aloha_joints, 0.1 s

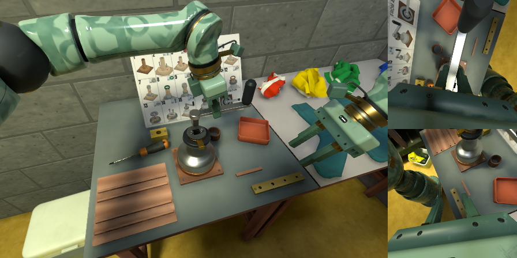R joints 93 63 -83 107 -88 86 -85, 463 -212 954, -10 57 -81, 99 16 -1, 44. L joints 110 13 -96 79 -106 89 -29, 565 -9 978, 10 -22 -97, -92 -38 -1, 21. Torso joints 260. Base. Head 6 46. Camera 180 8 1296, 69 7 -72, 10 -100 0
[1.919, 0.230, -1.668, 1.370, -1.858, 1.547, -0.505, 0.20, 1.628, 1.107, -1.449, 1.867, -1.528, 1.494, -1.483, 0.40, 0.260, 0.000, 0.000, 0.000, 0.100, 0.797]

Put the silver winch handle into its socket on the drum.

[1.916, 0.243, -1.661, 1.430, -1.865, 1.536, -0.460, 0.10, 1.628, 1.107, -1.449, 1.867, -1.529, 1.494, -1.482, 0.40, 0.261, 0.000, 0.000, 0.000, 0.102, 0.797]
